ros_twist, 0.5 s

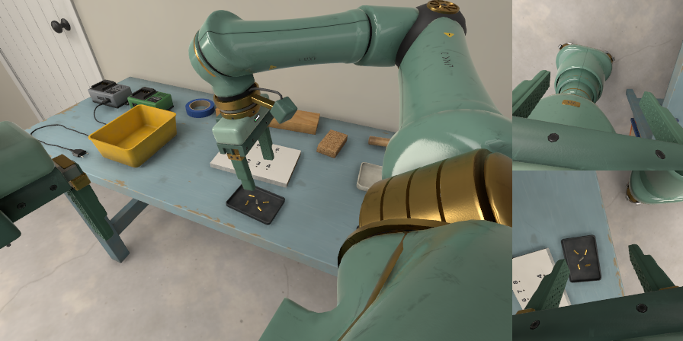R 330 -362 207, -21 -10 -97, -17 98 -7, 74. L 346 -45 306, 0 0 -100, 0 -100 0, 110. Camera 129 -69 524, 43 -60 -67, -82 -58 0

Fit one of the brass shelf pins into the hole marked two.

right_twist: {linear: {x: 0.041, y: -0.064, z: -0.124}, angular: {x: -0.24, y: 0.54, z: 0.39}}
right_gripper: {position: 0.052}
left_twist: {linear: {x: 0.000, y: 0.000, z: 0.000}, angular: {x: 0.00, y: 0.00, z: 0.00}}
left_gripper: {position: 0.110}
